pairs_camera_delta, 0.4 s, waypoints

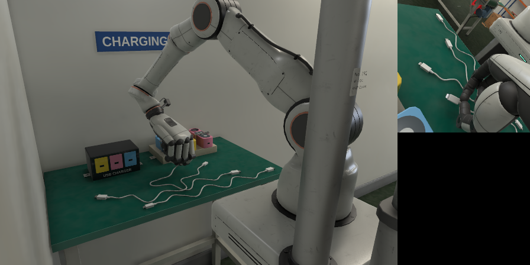R -73 120 1011, 0 95 30, 83 16 -53, 0, tips 22 58 155, 28 75 157, 9 62 94, -14 59 84, -31 58 76. Base. Camera 460, -1 -95 -31

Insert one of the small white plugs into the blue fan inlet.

position x=+0 y=+14 z=+4 rotation rx=+0.0 ry=+1.2 rz=+0.8 grip=+1 thumb thumb_x=+4 thumb_y=+14 thumb_z=-7 index index_x=+1 index_y=-11 index_z=-7 middle middle_x=+0 middle_y=+1 middle_z=-3 ring ring_x=+0 ring_y=+1 ring_z=-3 little little_x=+1 little_y=+1 little_z=-2 | base forward=+0 left=+0 turn_left=+0.0
